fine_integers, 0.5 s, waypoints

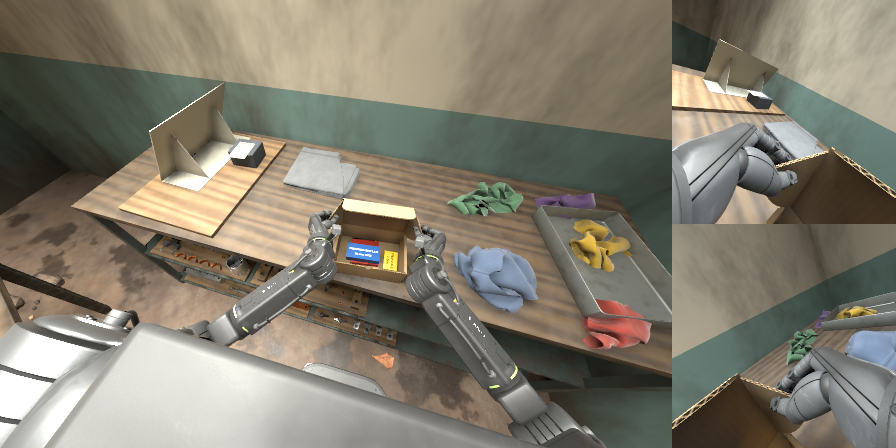R 546 -116 974, 78 49 -40, 53 -85 0, 0, tips 13 31 104, 18 42 105, 3 44 104, -11 44 102, -23 40 92. L 531 132 971, 82 -40 -41, -43 -90 0, 0, tips 13 -34 104, 18 -45 105, 3 -46 105, -11 -52 102, -23 -42 91. Base. Head 15 53. Camera 124 19 1488, 59 15 -80, 25 -97 0
54582,-11629,97402,-23098,-6705,-15123,0,1280,3093,10399,1818,4179,10541,333,4362,10429,-1077,4416,10199,-2291,3988,9217,53063,13213,97097,23886,-5502,15535,0,1298,-3361,10409,1807,-4493,10542,340,-4613,10537,-1064,-5239,10198,-2329,-4222,9128,0,0,0,2536,9188

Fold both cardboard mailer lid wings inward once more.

52554,-8917,96334,-22962,-6328,-15486,0,1359,4204,10070,1639,3428,10287,338,4400,10500,-1063,4312,10161,-2297,3982,9216,51342,10008,96043,23651,-5143,16052,0,1312,-4229,10090,1707,-3893,10243,315,-4265,10335,-1064,-5120,10198,-2329,-4207,9123,10,0,1,2534,9189
